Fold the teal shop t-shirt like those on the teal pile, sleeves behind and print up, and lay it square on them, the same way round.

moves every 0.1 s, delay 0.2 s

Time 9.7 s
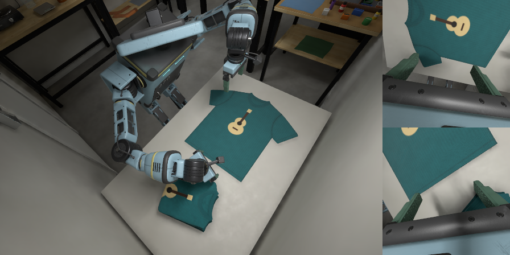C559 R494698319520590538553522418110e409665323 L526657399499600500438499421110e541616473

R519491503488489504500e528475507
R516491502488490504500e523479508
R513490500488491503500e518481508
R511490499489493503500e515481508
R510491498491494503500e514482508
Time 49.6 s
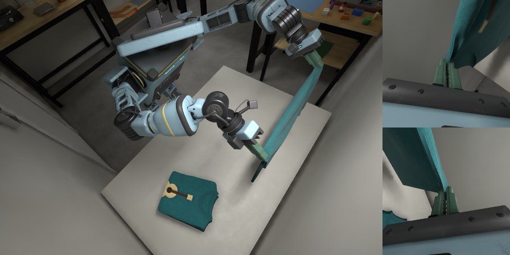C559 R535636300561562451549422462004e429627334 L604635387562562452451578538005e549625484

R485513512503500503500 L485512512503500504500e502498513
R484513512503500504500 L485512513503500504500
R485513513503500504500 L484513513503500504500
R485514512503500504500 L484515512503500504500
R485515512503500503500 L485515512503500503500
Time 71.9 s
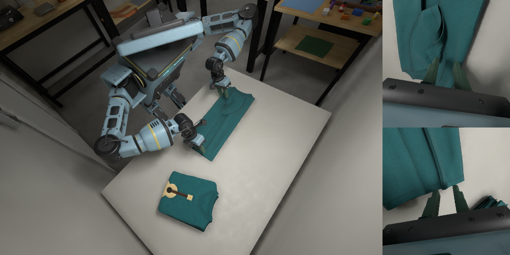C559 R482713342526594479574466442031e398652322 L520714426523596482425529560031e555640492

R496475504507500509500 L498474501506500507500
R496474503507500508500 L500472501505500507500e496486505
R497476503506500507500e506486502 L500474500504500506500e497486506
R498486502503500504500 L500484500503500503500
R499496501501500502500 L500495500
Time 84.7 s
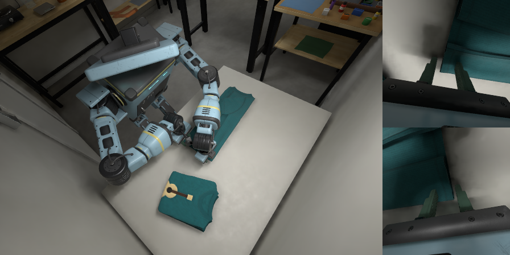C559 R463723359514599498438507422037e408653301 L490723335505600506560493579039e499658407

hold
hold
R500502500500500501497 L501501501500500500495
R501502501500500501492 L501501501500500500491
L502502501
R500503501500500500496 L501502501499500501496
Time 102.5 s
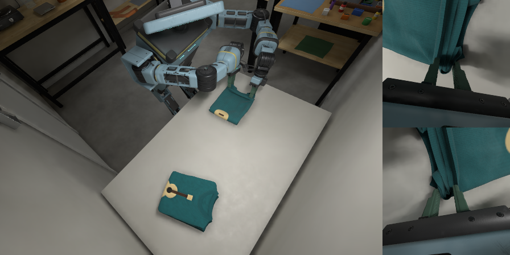C559 R532717448489592463442464427028e496654405 L560717425478593472557536574028e578661517

R507498509507500494500 L507498509507500494500
R507497509507500494503 L507496509507500494503
R506493507507500495500 L506493508508500494500
R505488505508500495503 L505488505508500494503
R502482502508500494500 L502482502507500494500
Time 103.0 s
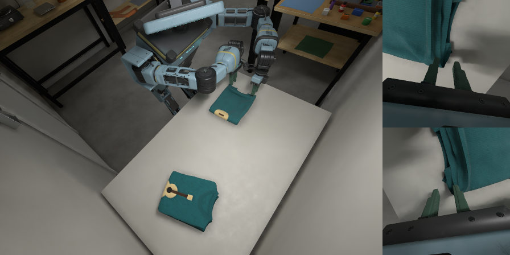C559 R536716453499597475439480423031e495654402 L564716430487598484560521578031e577656516

R499477498507500494506e492487483 L499477499507500495506
R495474493506500495500e489486479 L495474493506500495500
R491473488505500496506 L491473488506500495506
R486475483505501496500 L486476482505500496500
R484480481504501497500 L484480480504500497500
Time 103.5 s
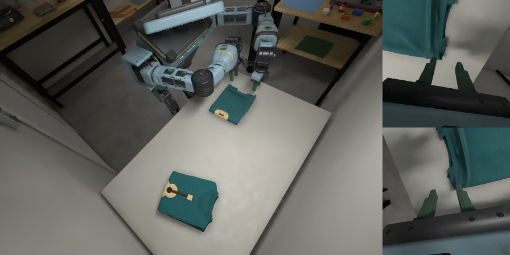C559 R536706453509599488438496421040e491650394 L565705430498600497561504579040e576648508

R490489487 L490488487
hold
hold
hold
hold
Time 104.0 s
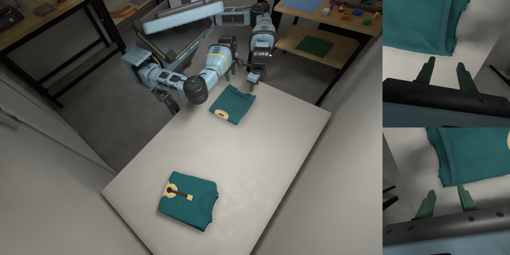C559 R530697446513599494438503422046e484647383 L559697423502600503561496579046e571643498

B500495500
B500488500
B500481500
L498500498 B500475500
B500471500
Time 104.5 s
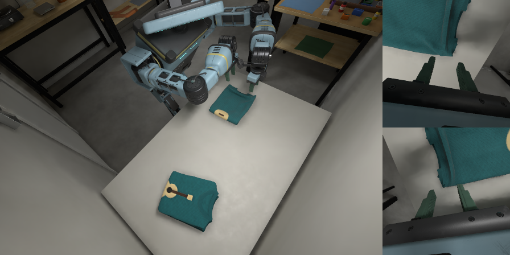C559 R530697445512599494438503422046e483647382 L558697422502600502561497579046e570643496

B500469500
B500469500
B500472500
B500477500
B500483500
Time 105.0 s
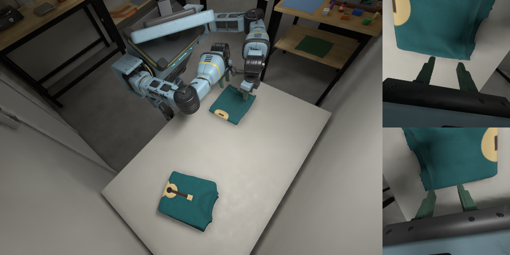C559 R520697432513599494438503422046e473647370 L548697409502600503561497579046e560643484

B500491500
hold
hold
hold
hold
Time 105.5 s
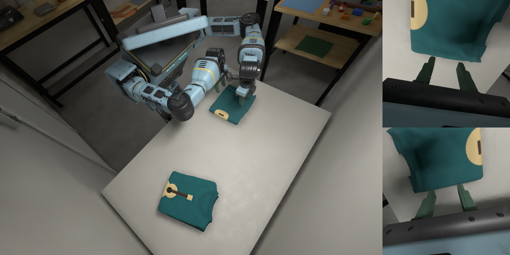C559 R514697426513599494438503422046e469647363 L543697403502600503561496579046e555643478

hold
hold
R500500500
hold
hold
R497500496 L496500496
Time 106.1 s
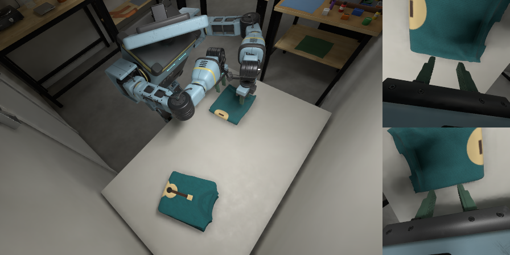C559 R515697427513599494438503422046e469647364 L543697403502600503561497579046e555643478

R493501492501500499503 L493500492501500499503
R491501488 L490501489
R490502486501500499500 L489502488
R490503486501500499500 L489504488501501499500
R490504486501500499500 L488505487
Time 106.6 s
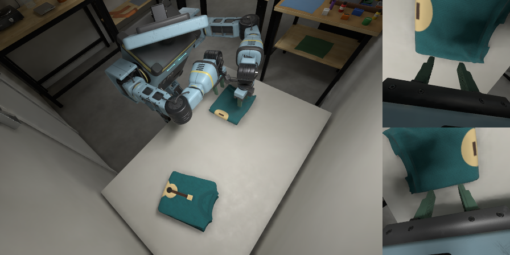C559 R512697422514599495438504422049e466648360 L540697400503600504561495579049e554643474

R489505485502500499500 L488506486502500499500
R489507485502500499503 L488507486502500499503
R490508487501500499500 L489508488501501499500
R490509488501500499500 L491509489501501499500
R491511490501500499500 L492511490501500499500e491502488
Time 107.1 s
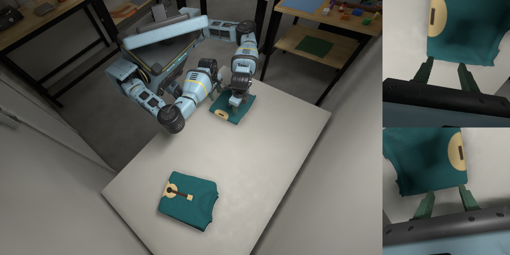C559 R506700415516599498438508422052e458651351 L533701392505600507562492578052e549645465

R492514490501500499500 L493513491501500499500
R494515492501500499500 L493514492501500499500
R495515493501500499500 L495515493501500499500
R496513495 L496513495
R497511496501500500500 L497511497
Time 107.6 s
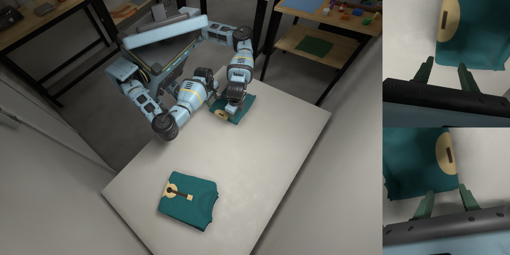C559 R502707409518598500438511422052e451656345 L529707387507599509562489578052e544647458

R498507498 L498507498
L500502499
R500500500
hold
L500500500
R500503500 L500503500
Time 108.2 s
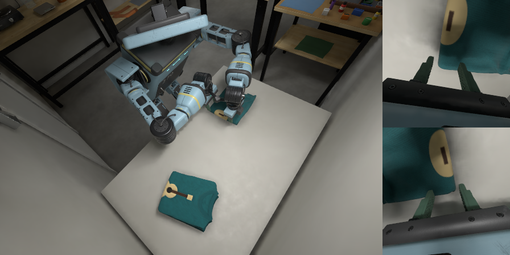C559 R501711408518598501438512422052e448659343 L528711386507599509562489578052e542650456

R501506499e500501500 L500506500
R501508499e500501500 L500508499
R501509499 L500509499
R501511499 L500511499
R501511499 L500512500
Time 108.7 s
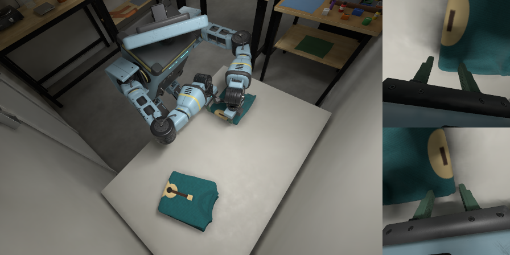C559 R501714408518598501438512422052e448660343 L529714386507599509562489578052e542651456

R500511499 L500511500
R500512499 L500511500
R500511500 L500511500
R500510500 L500510500e499503498
R500509500 L500509500e499501499
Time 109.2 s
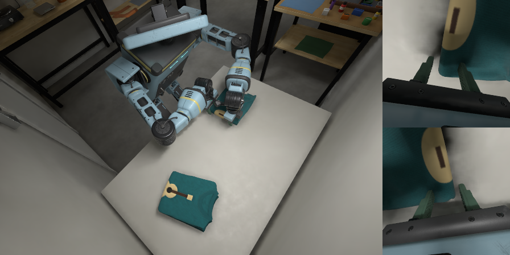C559 R501720407518598501438512422052e448663343 L529720386507599509562489578052e542655455

R500507500 L500506500
L500504500
hold
hold
hold
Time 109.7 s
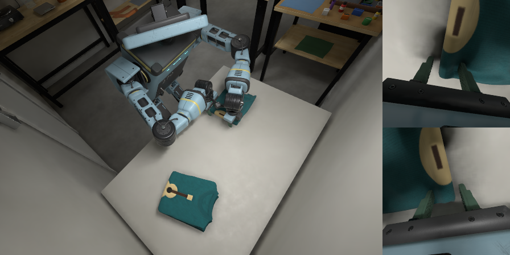C559 R501723407519598501438513422052e447665343 L529723386507599509562488578052e542656455

R500502501500500500495 L501502500500500500495
R501502501500500500490 L501502501500500500490
R501502501 L502502502
R501502501499500501496 L502502502500500500496
R501502502 L502502502
R501502502500500500495 L501502502500500501495
R502502502 L502502502
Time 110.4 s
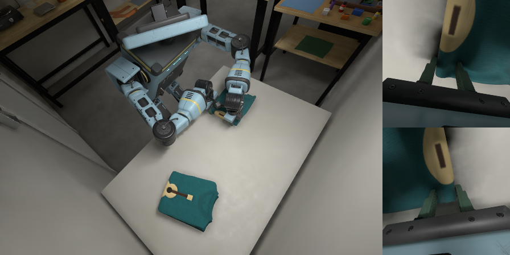C559 R502723408519598501438513422038e448666344 L529723386508599510561488578039e542656455

R501502502500500501495 L502502502500500500495
R501502502 L502502502500500500500
R501503502499500500495 L502502502500500501494
R502502502 L502502502
R501502502500499501494 L502503502500500500495
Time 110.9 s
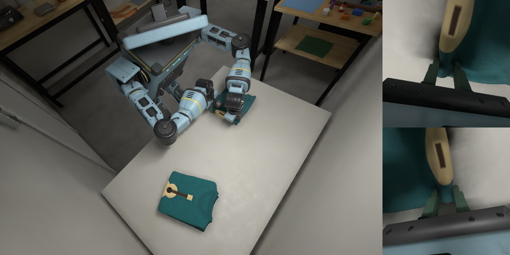C559 R503723409519598501438513422029e449666344 L530723387508599510561488578029e543656456

R501503502 L502503502
R501503501500500501495 L502503502500500500495
R502503502 L503503503
R502503502499500500494 L502503502500500500494
R501503502 L502503502
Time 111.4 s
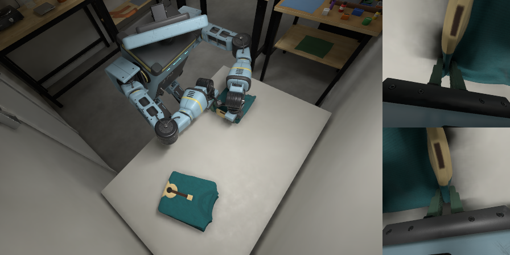C559 R503723410519598501439513422016e450666345 L531723388508599510561488578016e543656457

R501503502500500501497 L503503502500500500496
R501503502 L503503503
R501503502500500501495 L503503503
R501503503500500500495 L503503503
R501503503 L503503502
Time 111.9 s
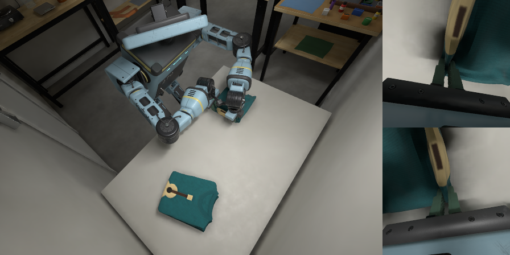C559 R504723411519598501438512422009e451666346 L531723389508599509562488578009e544655458

R501503502
hold
L502503501
hold
L502502501
R500499501500500501500 L502499502500500501500
R501494501499500502500 L502495502499500501500
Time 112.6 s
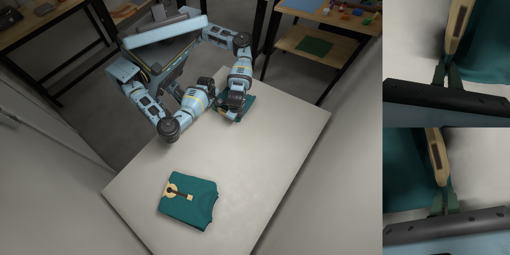C559 R505723412519598501438513422008e452666347 L532723390508599509562488578009e545655459

R501491502e505490502 L502491502499500501500
R501488502499500501500 L502488501499500501500
R501486502499500501500 L502486501498500501500
R502484501498500501500 L501485501498500501500
R501484501498500502500 L501484501498500502500e503490504
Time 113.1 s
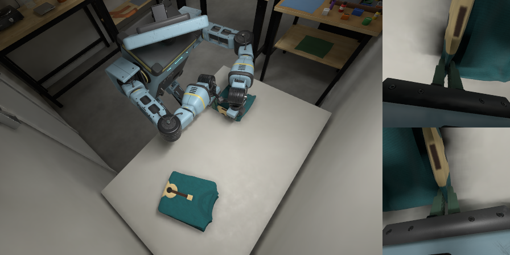C559 R505719412517599499438510422008e454662348 L532719390506599508562490578008e546654460

R501482501498500502500 L501482500498500502500
R501480500498500502500 L501481500498500502500
R500480500498500502500 L501480500
R501478500498500501500 L501478500499500501500
R501477499498500501500 L500477499498499501500
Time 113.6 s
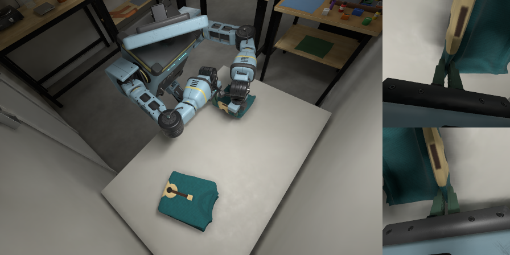C559 R506709412514599496438506422008e457656350 L533710391503600504562495578008e548649463

R501475498499499501500 L501476498
R500474498499499501500 L501475498499499501500e498485500
R501473496499500501500 L502474497
R502473496499500501500 L502473497499500501500
R502474496499499501500 L502475497499500501500
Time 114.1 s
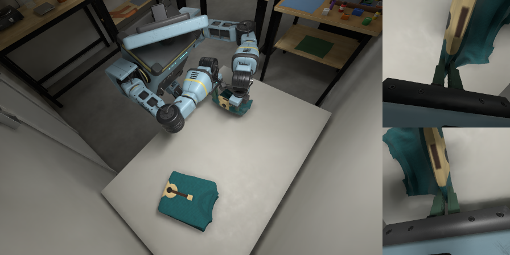C559 R506696412513599493439502421008e458649351 L533697390501600502561498579008e548643465

R502474496499499501500 L503474497499499501500
R501476496499498501500e498484502 L503475497499498501500e498495500
R502478496499497500500e497484501 L503477497500497500500e495488499
R502479495500497500500 L503479497500497500500e493483496
R501480494500497500500 L503479497500496500500
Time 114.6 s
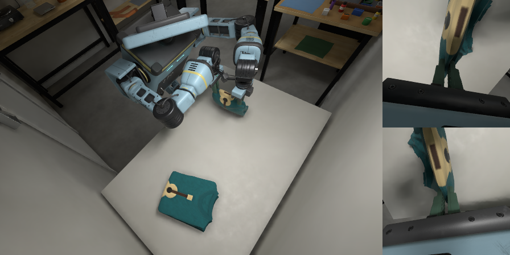C559 R507682410511599492440500420008e457640352 L535682389499600500560500580008e547638464

R501480494500496500500e494483500 L504480497500496500500
R502482494500496500500e492480500 L504482497500496499500
R502483494500497500500e493484500 L503483498500497499500
R501484494500497500500 L504484497500497500500
R501485493499497500500 L504485497500497500500
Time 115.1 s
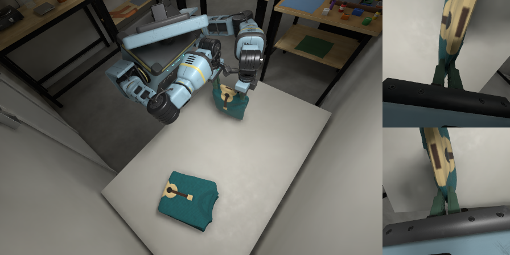C559 R508671407512599493446500416008e454632352 L537671387500600500555500584008e543630462

R501487493500497500500 L503487498500497500500
R501488494500497500500 L503488498500497500500
R501489495500497500500 L504489498500497500500
R501491495e496493500 L503491498500498500500
R501493496499498500500e495491500 L502492498500498500500
